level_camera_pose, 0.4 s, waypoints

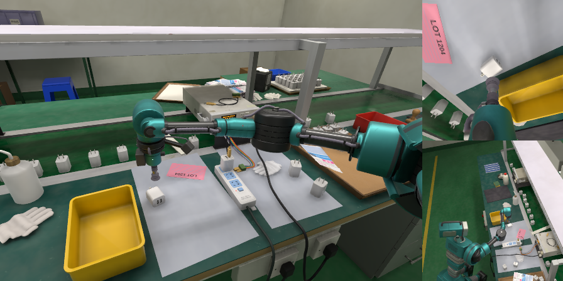R -137 407 486, 0 100 0, 17 0 -99, 40. Camera 496, 2 50 86, 100 -3 0
R466602372500600500517500401040

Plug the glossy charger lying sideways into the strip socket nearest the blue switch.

R465615372500600500517500401000
